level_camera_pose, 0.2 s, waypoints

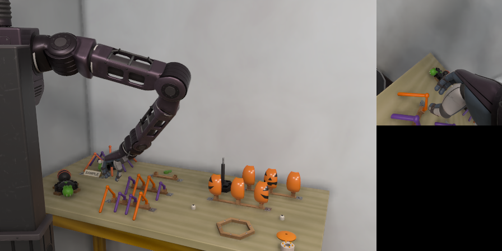R -264 493 1234, -11 98 19, -89 -18 43, 27, tips 12 19 104, 20 59 105, 5 59 105, -8 34 55, -18 33 50. Base. Camera 611, 0 24 97, 100 0 0
R434623558489598519411482543027t500500500i500500500m500500500r500500500l500500500 B500500500

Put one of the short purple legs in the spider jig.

R439627556488597522411480540027l501500500
